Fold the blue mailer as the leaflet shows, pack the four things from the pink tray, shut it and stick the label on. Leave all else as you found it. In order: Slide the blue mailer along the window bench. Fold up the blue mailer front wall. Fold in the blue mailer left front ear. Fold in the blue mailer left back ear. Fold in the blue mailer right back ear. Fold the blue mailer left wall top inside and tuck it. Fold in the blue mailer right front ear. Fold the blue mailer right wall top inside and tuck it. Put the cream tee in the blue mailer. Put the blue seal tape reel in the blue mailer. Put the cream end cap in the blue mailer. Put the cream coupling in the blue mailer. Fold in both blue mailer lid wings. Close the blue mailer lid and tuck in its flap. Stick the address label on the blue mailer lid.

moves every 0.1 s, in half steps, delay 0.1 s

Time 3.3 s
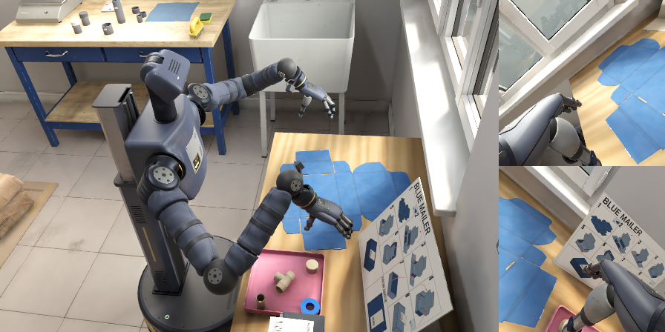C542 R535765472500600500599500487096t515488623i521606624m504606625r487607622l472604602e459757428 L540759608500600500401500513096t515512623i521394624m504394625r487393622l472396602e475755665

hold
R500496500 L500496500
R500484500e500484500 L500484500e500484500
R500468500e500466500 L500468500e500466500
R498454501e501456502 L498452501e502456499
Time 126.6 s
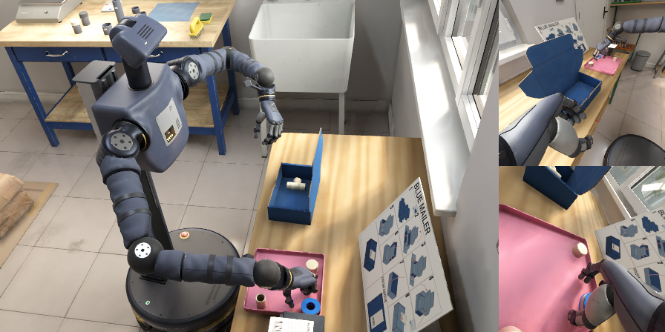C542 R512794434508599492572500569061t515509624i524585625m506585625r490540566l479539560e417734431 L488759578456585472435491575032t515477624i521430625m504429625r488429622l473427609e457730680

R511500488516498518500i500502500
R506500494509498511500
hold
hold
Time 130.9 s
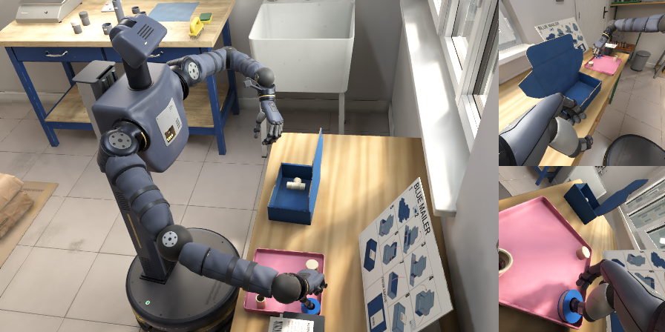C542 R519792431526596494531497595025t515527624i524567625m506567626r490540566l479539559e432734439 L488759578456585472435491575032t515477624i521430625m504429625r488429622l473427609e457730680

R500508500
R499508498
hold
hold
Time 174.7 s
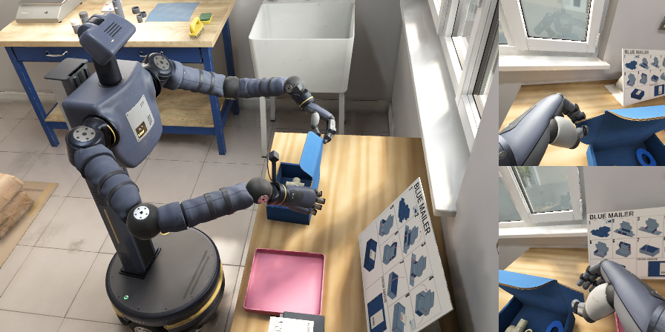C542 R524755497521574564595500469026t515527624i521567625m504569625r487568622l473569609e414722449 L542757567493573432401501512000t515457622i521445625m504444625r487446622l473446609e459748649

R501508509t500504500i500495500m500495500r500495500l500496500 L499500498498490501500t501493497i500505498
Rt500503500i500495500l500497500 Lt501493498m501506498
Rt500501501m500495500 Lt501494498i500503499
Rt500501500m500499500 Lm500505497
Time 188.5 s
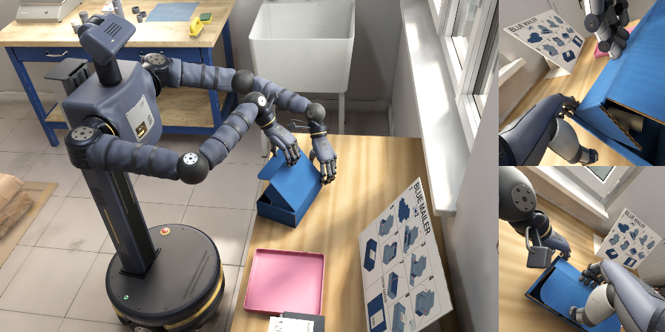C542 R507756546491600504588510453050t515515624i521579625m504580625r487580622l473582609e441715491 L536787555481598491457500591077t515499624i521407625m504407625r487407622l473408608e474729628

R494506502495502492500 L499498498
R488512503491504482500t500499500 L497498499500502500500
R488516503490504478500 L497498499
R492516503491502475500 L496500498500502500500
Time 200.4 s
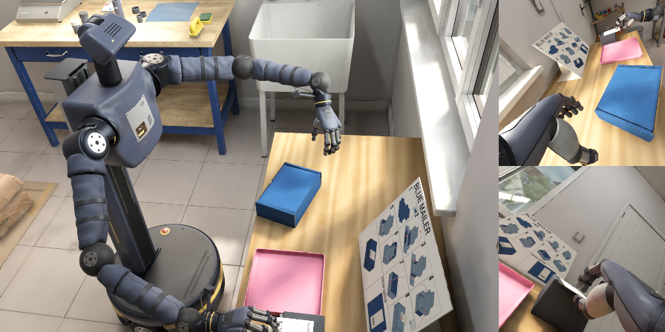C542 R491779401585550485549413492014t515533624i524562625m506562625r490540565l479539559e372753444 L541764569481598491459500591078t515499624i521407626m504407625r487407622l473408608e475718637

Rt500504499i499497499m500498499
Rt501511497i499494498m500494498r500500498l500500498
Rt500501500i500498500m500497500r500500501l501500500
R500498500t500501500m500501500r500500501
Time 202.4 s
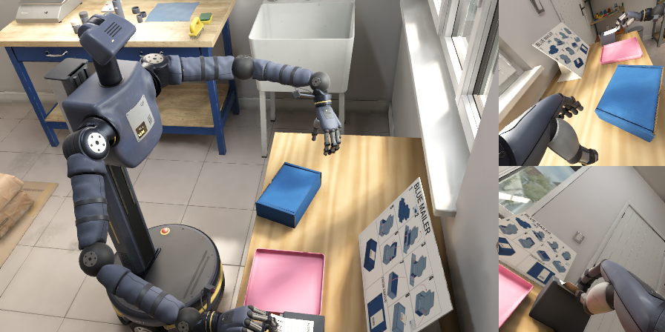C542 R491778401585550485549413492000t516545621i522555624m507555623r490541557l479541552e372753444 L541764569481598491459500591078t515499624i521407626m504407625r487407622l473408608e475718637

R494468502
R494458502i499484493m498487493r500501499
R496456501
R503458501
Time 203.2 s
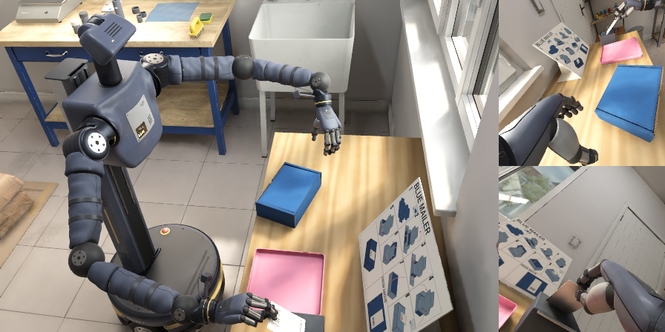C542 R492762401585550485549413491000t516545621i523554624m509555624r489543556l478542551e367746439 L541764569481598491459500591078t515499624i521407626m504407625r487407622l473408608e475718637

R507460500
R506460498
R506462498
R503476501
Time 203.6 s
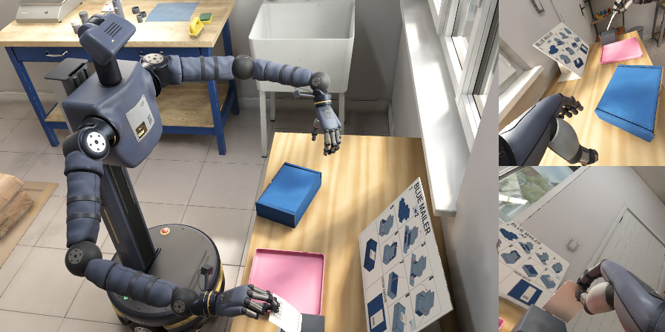C542 R493753401585550485549413492000t516545621i523554624m509555624r489543556l478542551e367742437 L541764569481598491459500591078t515499624i521407626m504407625r487407622l473408608e475718637

R500492500
hold
hold
R508494523495500508500 L495504489501506497500
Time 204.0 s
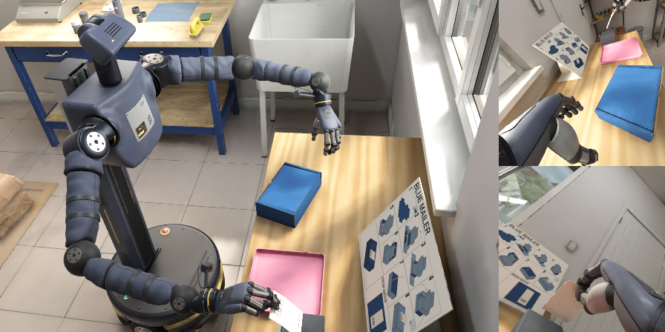C542 R493752401585550485549413492000t516545621i523554624m509555624r489543556l478542551e367742437 L541764569481598491459500591078t515499624i521407626m504407625r487407622l473408608e475718637

R517486551492500517500 L489508479501510497500t500497500i500504500m500503500r500503500l499500500
R520482568488500522500t503523488i497485493m496486492 L484510472499514496500t501494501i500503501m500502500
R521484577488502525500 L483510470501516494500t500497500i500502500m500503500l499502501
R523490590485502529500m499487493 L481508467502518492500t500496500i500501500m500501500r500503500
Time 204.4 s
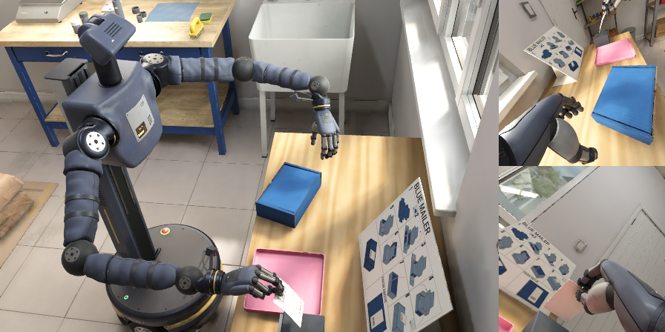C542 R497749414577561480562422497000t515545621i522555625m501553623r489543556l478542551e367739436 L538766564484598494469501595071t515495625i521409626m504409625r488409622l473410609e475720634

R525496601486502530500i498484492m504492495 L479506464500520493500t500487500i500507500m500503500r500504500l500502500
R523508605490504528500e535498503 L481504467500520493500t500496500i500503500m500505500r500505500l500503500
R518520605494508523500e541520516 L483502470500518493500t500497500i500503500m500505500r500505500l500504500
R514524603502512513500i499483492m500489494e542546532 L484498475501516494500i500502500m500505500r500504500l500503500
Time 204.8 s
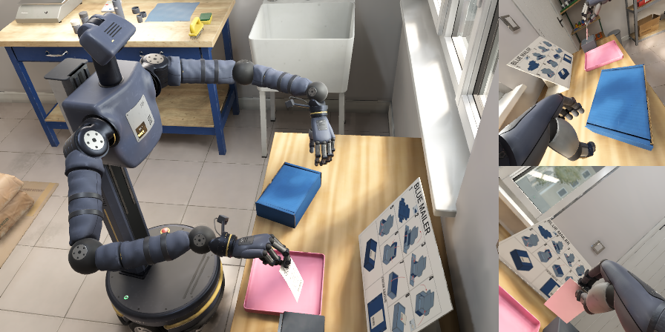C542 R502752436562574472577436501000t517546621i521555625m506554623r489543556l478542551e375740437 L534767557489599496483502598060t515489625i521414626m504414625r488415622l473414609e476721631

R512520602511516502500e542566547 L483496478501514494500t500497500m500505500r500505500l500504500
R510506603515518490500t501522489e540574558 L484494479501512494500i500503500m500505500r500504500
R508488604514518481500t500523488i494486493m497487492e541574566 L486494483501510494500t500497500i500507500m500505500r500505500l500504500
R506480604512518478500e541570574 L489496486499510496500t500497500i500503500m500505500r500504500l500503500
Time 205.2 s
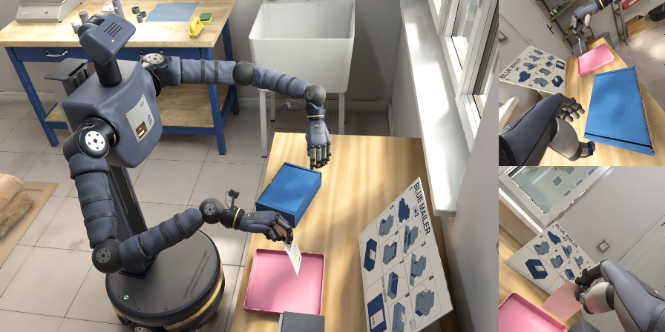C542 R504753459562573471572432485000t518545622i526554624m506554624r489543556l478542551e383755449 L531766552493600498492501600052t515486625i521418626m504420626r488420622l473419609e476720629

R506480604509514480500 L487498487499510496500t500497500i500504500m500505500r500505500l500504500
R504488605504510481500i497484492m503490494 L487498487501508497500t500496500i500506500m500504500l500504500
R500496607501510483500 L489500490501508497500t500496500m500505500r500505500l500504500
R499504608499508484500e526546583 L490502492499508496500t500495500i500506500l500504500
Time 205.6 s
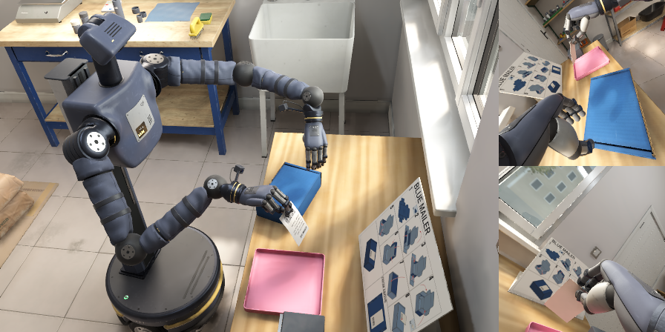C542 R506750482569565468560424476000t517545622i525554624m506554623r489543556l478542551e391768467 L528766550495600499499501600041t515482625i521425626m504426625r488426622l473424609e476721628

R497508609496506483500e521536580 L490504492501508494500t500495500i500506500m500505500r500505500l500504500
R495514606495506484500e516532580 L492504491502508496500t500495500l500504500
R495520606494506487500e512528581 L493502490501508497500t500492498i500506498m500503499r500505500l500505500
R494524604494504487500e510524577 L496500493501508497500t501482495i500511497m500506498
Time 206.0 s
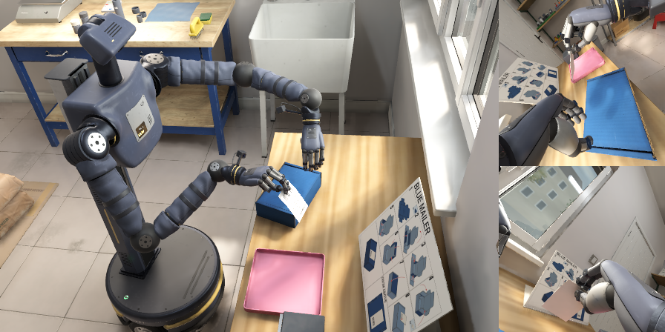C542 R505752505575555463550417476000t518545622i525554624m507554623r489543556l478542551e395776484 L526767548498600499505501600029t515475624i521432625m504431625r488431622l473429609e476721627

R494526601494504487500e507518574 L497498495501510497500t500496500i500505500m500505500r500506500l500505500
R494524590495504489500e508512564 L498498494499510496500l500505500
R494522578495502492500 L498496494499508496500t499503502i500500501m500503501
R494522568496502493500 L499496496501508497500t500497500i500502500m500501500
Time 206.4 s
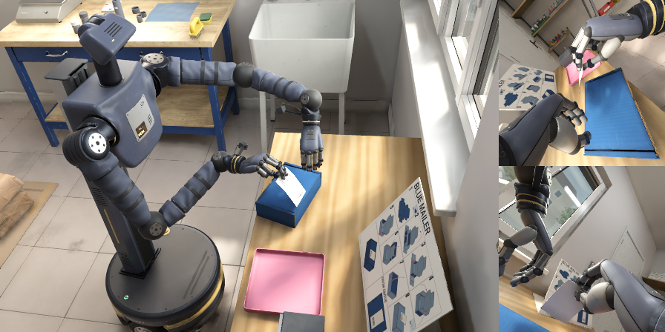C542 R504757525578547459542412478000t518545622i525554624m507554623r489543556l478542551e397779499 L526767547501600499512500599018t515470624i521437625m504436625r488437622l473435609e476721626

R496518560498502494500t500522489i495485493m498488494 Lt501489497i500506498m500503499
R498510537498500497500 L500498500500504500500t500499500i500501500m500501500
R499502513499500498500 Lt500503501i500498500
Li500497501
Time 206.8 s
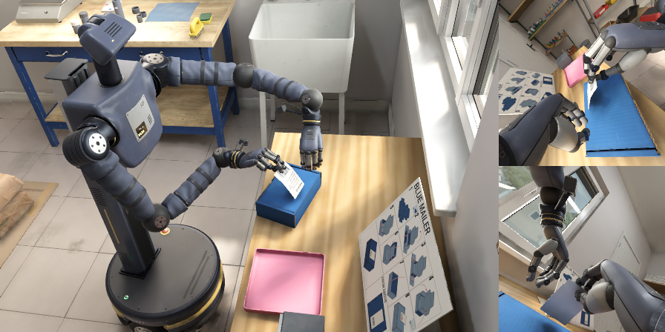C542 R504759534579544457539410479000t517545622i525554624m505554624r489543556l478542551e398779505 L526766547501600499516500599012t515466624i521439625m504438625r488437622l473435609e476721625

hold
hold
L500500500
R503506501496500498500
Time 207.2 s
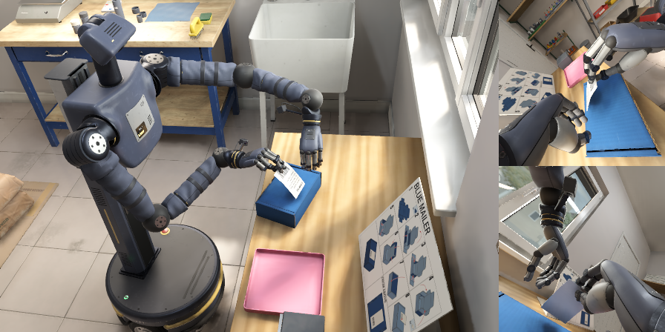C542 R503759533579544457539410479000t517545622i524554624m505554624r489543556l478542551e398779505 L526766546501600500516500599015t515468624i521438625m504438625r488437622l473435609e476721625

R506514501491500497500i495484492
R506520501491500497500
R503522501495500496500
R498524504i502481491m501491494 L496504493
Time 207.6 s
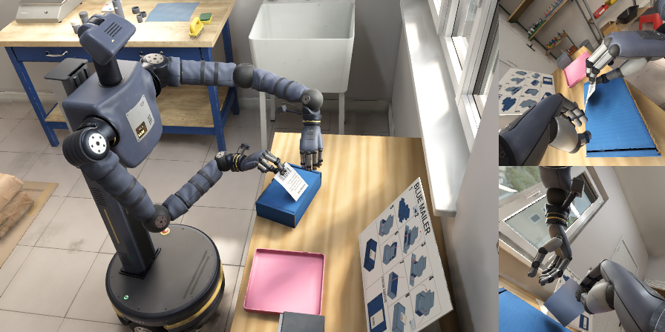C542 R505763534580540455536408484000t516545622i517555624m504552623r489543556l478542551e398779504 L526766546501600500516500599015t515468624i521438625m504438625r488437622l473435609e476721625

R488522508 L489508479
R482522509t500522488m500492495 L480514463
R483524506 L474518453e500504481
R485526507 L472522449
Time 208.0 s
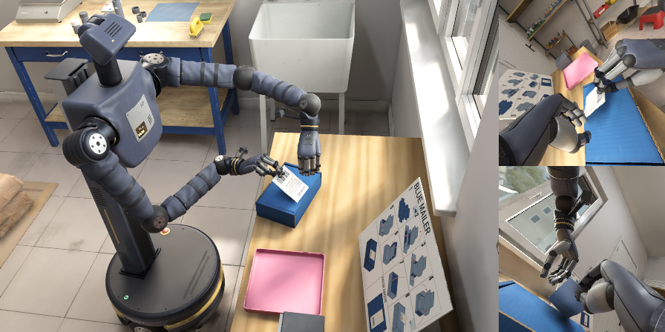C542 R502768535580540455536408484000t517545622i520555624m505552623r489543556l478542551e395780505 L522769539501600500516500599015t515468624i521438625m504438625r488437622l473435609e476722622

R488528508 L472522446
R490528507t498522489i499482491 L476524456
R491528504 L484526472
R495522503i497483492m500490494 L491526487
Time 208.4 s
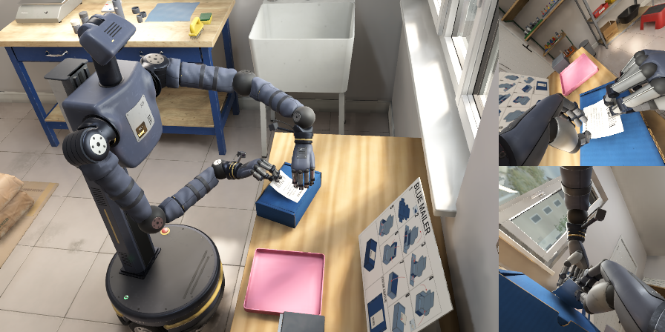C542 R499774536580540455536408484000t516544622i527552624m505555624r489543556l478542551e393781505 L518774530501600500516500599015t515468624i521438625m504438625r488437622l473435609e476724616

R498512501t498523488i494489495m500487493 L497526495
L500526500
Rt501523488i495488494 L501526502
Ri495486493m501488493 L501522502
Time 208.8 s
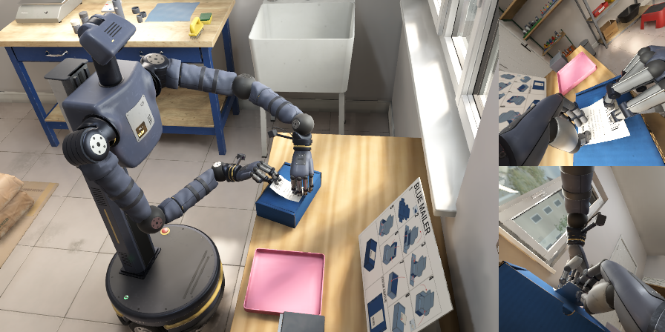C542 R499776537580540455536408484000t514544622i524553624m504554624r489543556l478542551e393781505 L517778529501600499516501599014t515468624i521439625m504439625r488437622l473435609e475727615

Lm500499500
Rt502524488i497483492m500487493 Li500498501
Lt500501501m500499501
R500500500 Li501497501
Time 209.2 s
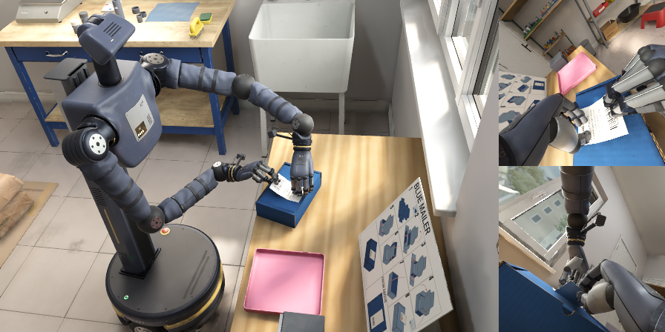C542 R499776537580539455536408484000t512544622i517553624m502553624r489543556l478542551e393781505 L517778529502600499515501599014t516468624i521439625m504438625r488437622l473435609e475727615

Rt502513495i503490496m503493496 Lt499502501
Rt501501500i502500500m503500500 Lm500499500
R501502497t501499500i501502500m502502500
R502504499t500499499i499503500m500503500
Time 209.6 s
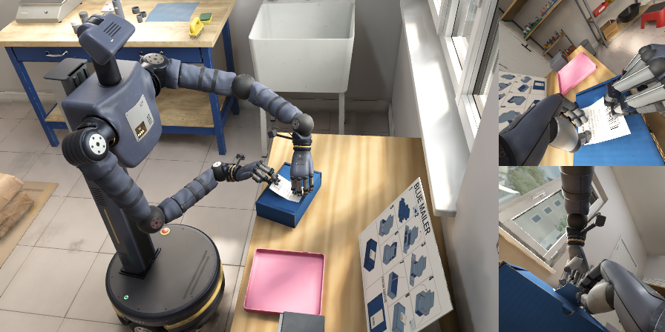C542 R499776537580539455536408484000t513542623i519554624m504555624r489543556l478542551e393781505 L517778529502600499515501599014t516468624i521439625m504438625r488437622l473435609e475727615

Rm500502500 Lt498503500
Ri500501500m500501500
Rt500498500m500501500 Li500497500
Ri500499500m500501500 L499520503502500499500t498503501i500496501
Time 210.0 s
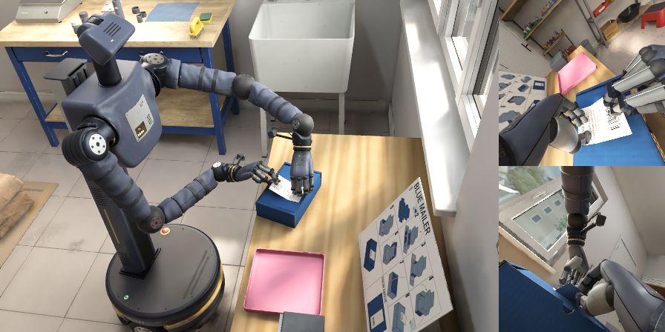C542 R499776537580539455536408484001t514541622i518556624m504557624r489543556l478542551e393781505 L517778529502600499515501599015t516468624i521439625m504438625r488437622l473435609e475727615

Rt499498500
L502520503t499499500i500499500
Lt500494498i500503499m500502499
Lt500495499i500502500m500502500
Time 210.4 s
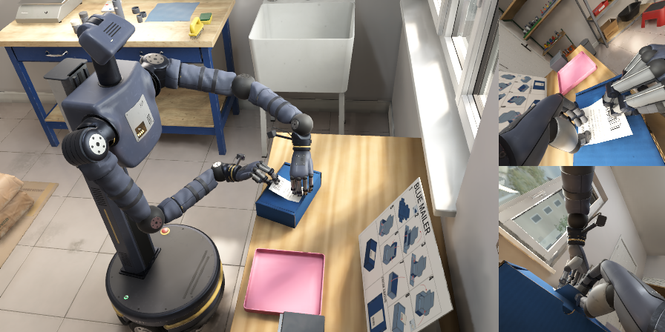C542 R499776537580539455536408484003t513538622i518555624m504557624r489543556l478542551e393781505 L517778529502600499515500599015t515468624i521438625m504438625r488437622l473435609e475727615

hold
Rt499501500 Lt500496499i500502500
Lt500497499
Lt500499500i499500500m500499500
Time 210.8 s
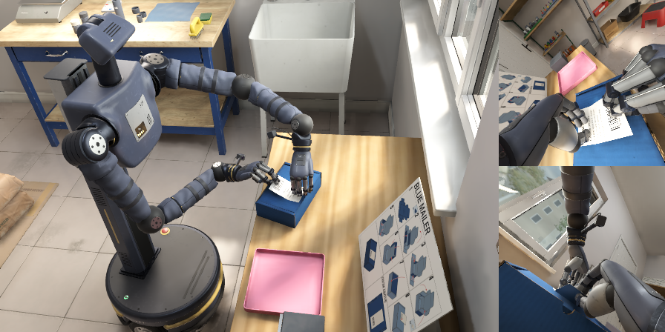C542 R499776537580539455536408484002t513539622i518555624m504557624r489543556l478542551e393781505 L517779529502600499515501599008t515463623i521441624m504440624r488437622l473435609e475727615

Lt500502501
R504504499 Lt500503501i500498501
hold
Lt500504501
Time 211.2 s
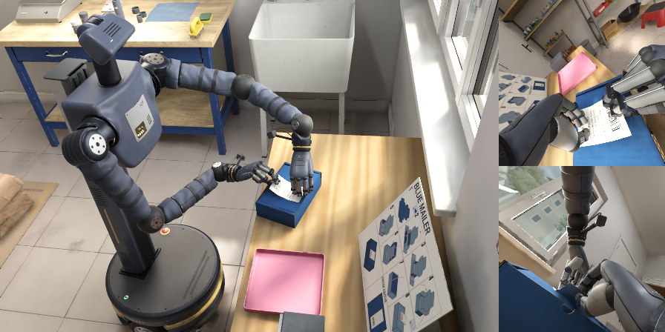C542 R499776537580539455536408484002t513540622i518555624m504557624r489543556l478542551e393781506 L517779529502600499515501599008t515463623i521441624m504440624r488437622l473435609e475727615

Rt500501499 Lm500499501
hold
R502502499 Lt500504501m500498501
R495502503 L502520506i500497501
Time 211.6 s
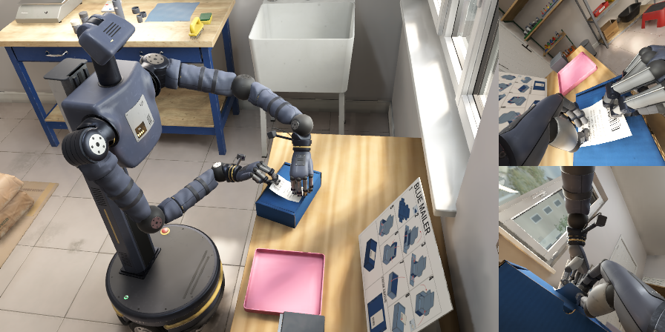C542 R499776537580539455536408484001t513541621i518555624m504557624r489543556l478542551e393781505 L517779529502600499515501599008t515463623i521441624m504440624r488437622l473435609e475727615

R487502509t500499500 Lt500504501
R482500512e493502500
R478498514e492504498
R477498515t499504499
